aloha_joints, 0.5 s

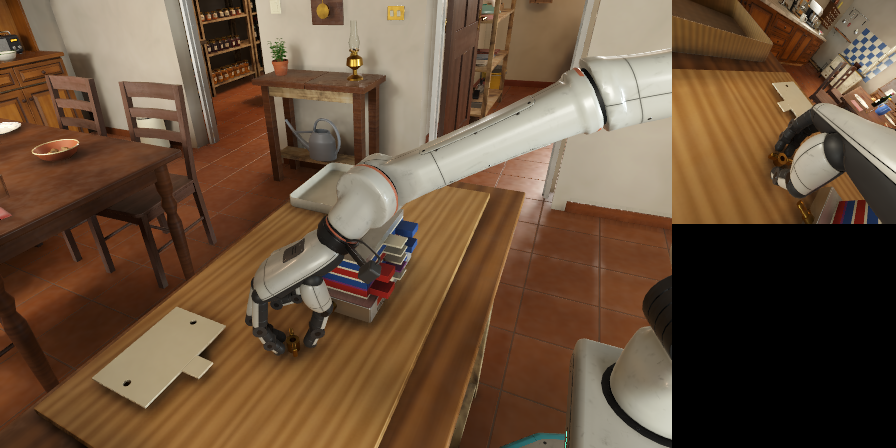R joints -17 8 110 7 31 -30, 619 220 40, 1 0 -100, 88 47 1, 29, tips 21 42 176, 34 92 177, 9 93 177, -14 60 81, -32 59 75. Torso joints 379. Base. Camera 302 627 566, 41 -75 -52, -89 -46 -5
[-0.295, 0.137, 1.912, 0.126, 0.537, -0.527, 0.22, 0.021, 0.042, 0.176, 0.034, 0.092, 0.177, 0.009, 0.093, 0.177, -0.014, 0.060, 0.081, -0.032, 0.059, 0.075, 0.379, 0.000, 0.000, 0.000]

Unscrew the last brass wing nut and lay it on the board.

[-0.289, 0.099, 1.864, 0.070, 0.635, -0.522, 0.26, 0.021, 0.039, 0.176, 0.034, 0.095, 0.178, 0.009, 0.095, 0.178, -0.014, 0.058, 0.090, -0.030, 0.057, 0.083, 0.379, 0.000, 0.000, 0.000]
